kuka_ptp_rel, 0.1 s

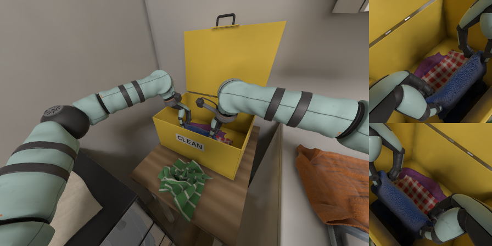R joints 112 31 -75 77 111 -90 113, 584 80 135, -32 31 -90, 92 -10 -37, 8, tips 13 30 104, 17 50 104, 3 52 104. L joints 101 65 -73 79 131 -88 46, 616 199 135, -44 -10 -89, -85 37 37, 6, tips 14 -31 104, 18 -49 105, 3 -49 104. Torso joints 123. Base. Head 20 22. Camera 241 33 476, 72 32 -62, 33 -94 -10

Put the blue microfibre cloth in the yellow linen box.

R: PTP_REL {A1 -0.33, A2 -0.38, A3 -0.13, A4 -0.87, A5 -0.91, A6 0.36, A7 -0.76}
R: GRIP(0.0)
L: PTP_REL {A1 -0.34, A2 -0.80, A3 0.17, A4 -1.27, A5 -0.53, A6 0.48, A7 -0.89}
L: GRIP(0.0)
